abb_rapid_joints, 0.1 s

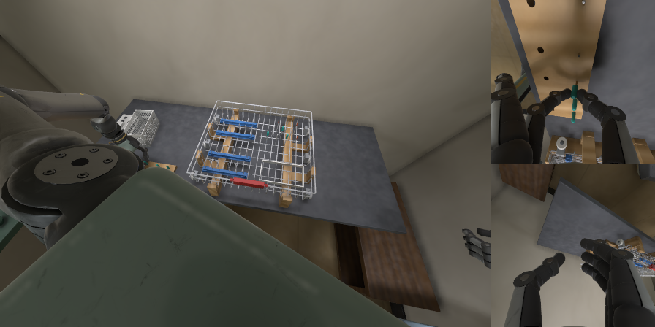R joints 110 97 -113 107 -53 18 -44, 494 -449 267, 46 45 -77, -81 56 -16, 25, tips 0 -22 145, 23 20 147, 0 21 146, -23 20 147. L joints 65 96 -111 70 -53 30 -91, 211 692 57, 0 -26 -97, 93 35 -10, 5, tips 0 14 145, 23 -93 137, 0 -9 147, -23 -94 137. Torso joints 854. Base. Camera 111 38 736, 45 28 -85, 54 -84 0
T_ROB_R: MoveAbsJ [109.6,97.2,-112.5,106.8,-53.5,18.5,-43.6], vmax, fine, tool0;
T_ROB_R: g_MoveTo 25.0;
T_ROB_R: Set_thumb [0.0,-22.0,144.9];
T_ROB_R: Set_index [23.0,20.3,146.6];
T_ROB_R: Set_middle [0.0,20.6,146.3];
T_ROB_R: Set_ring [-23.0,20.4,146.5];
T_ROB_L: MoveAbsJ [65.3,95.7,-110.6,70.0,-53.1,30.1,-90.8], vmax, fine, tool0;
T_ROB_L: g_MoveTo 5.2;
T_ROB_L: Set_thumb [0.0,13.7,145.1];
T_ROB_L: Set_index [23.0,-93.4,137.0];
T_ROB_L: Set_middle [0.0,-9.2,146.5];
T_ROB_L: Set_ring [-23.0,-93.8,136.6];
Set_torso [854.3];
Set_base [0.0,0.0,0.0];

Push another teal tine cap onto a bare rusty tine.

T_ROB_R: MoveAbsJ [109.6,97.1,-112.6,106.7,-53.4,18.5,-43.6], vmax, fine, tool0;
T_ROB_R: Set_index [23.0,21.1,146.4];
T_ROB_R: Set_middle [0.0,20.4,146.3];
T_ROB_R: Set_ring [-23.0,20.6,146.6];
T_ROB_L: MoveAbsJ [66.7,98.0,-106.0,73.4,-58.7,27.2,-90.6], vmax, fine, tool0;
T_ROB_L: g_MoveTo 0.0;
T_ROB_L: Set_thumb [0.0,8.4,143.4];
T_ROB_L: Set_index [23.0,-93.4,137.1];
T_ROB_L: Set_middle [0.0,-3.6,144.3];
T_ROB_L: Set_ring [-23.0,-94.2,136.5];
Set_base [-0.1,0.0,0.0];
